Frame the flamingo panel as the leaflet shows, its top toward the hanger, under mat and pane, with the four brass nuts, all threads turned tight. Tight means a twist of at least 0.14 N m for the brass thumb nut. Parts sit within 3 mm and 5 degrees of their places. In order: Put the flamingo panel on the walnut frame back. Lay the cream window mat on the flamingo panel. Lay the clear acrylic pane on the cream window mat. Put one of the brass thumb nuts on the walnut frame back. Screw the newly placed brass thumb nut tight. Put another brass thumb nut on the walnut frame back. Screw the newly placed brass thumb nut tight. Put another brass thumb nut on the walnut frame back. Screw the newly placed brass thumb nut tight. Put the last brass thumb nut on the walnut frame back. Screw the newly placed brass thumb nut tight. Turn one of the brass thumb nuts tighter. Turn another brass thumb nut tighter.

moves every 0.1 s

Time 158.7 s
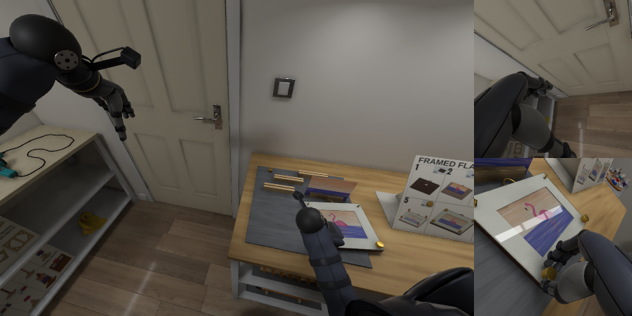C542 R574660320500600500598500521017t516530625i524562625m506562625r490542556l478542551e567635240 L426561353500600500529500404096t515512623i521394624m504394625r487393622l472396602e386550276

R500499499500475500500t500497500i500503500m500503500
R501500499500462500500t500496500i500504500m500504500e544482473
R500500499500452500500t500494500i500507500m500506500r500500503l500498504
R500500499500447500500t500496500r500499504l500499503e568461472
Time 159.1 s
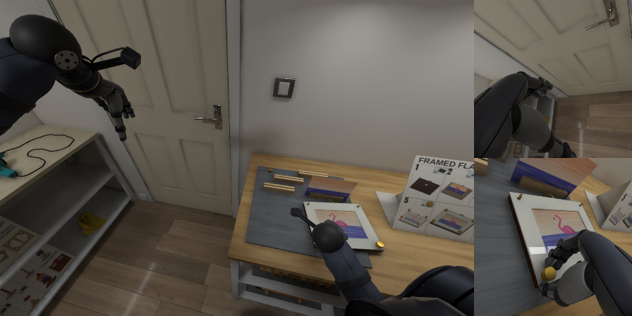C542 R574660320501600500569500573028t516525625i524568625m506568625r490542558l478540553e584628230 L426561353500600500529500404096t515512623i521394624m504394625r487393622l472396602e386550276

R500500499500446501500r500498507l501498506
R500499500500447501500m501501500
R500499500500447501500r500501503l501499504e572431508
R500500500500446501500r500500502
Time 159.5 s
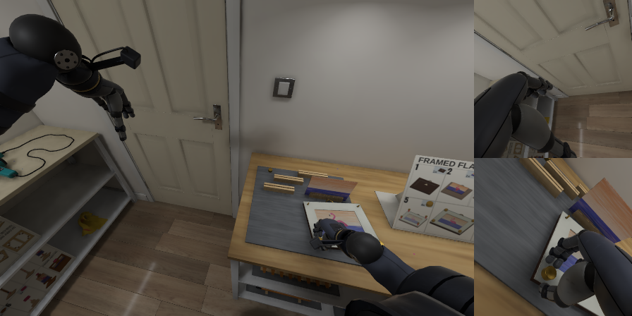C542 R574660320501600499495501600031t515524625i524570625m507570625r490541564l479539558e614604227 L426561353500600500529500404096t515512623i521394624m504394625r487393622l472396602e386550276

R500500500500448501500r500500502e555424537
R500499501500457501500l500500501e534442538
R500499501500466501500r500499501e521456535
R501499500500470501500e516456539
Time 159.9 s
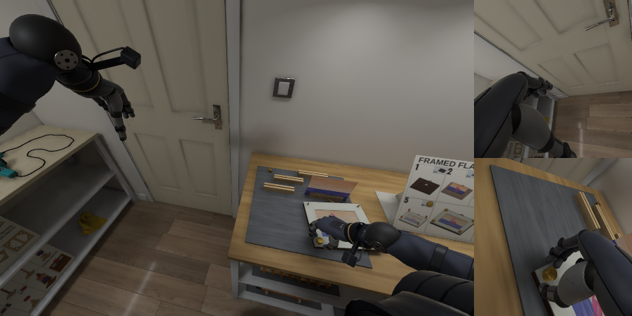C542 R574659319501600499439501579031t515524625i524570625m507570625r490540566l479539559e631578242 L426561353500600500529500404096t515512623i521394624m504394625r487393622l472396602e385550276

R501500500500471501500e510464538
R500500501500472500500e504482527
R501500501500474500500e500500513
R500500501500474501500e497514505
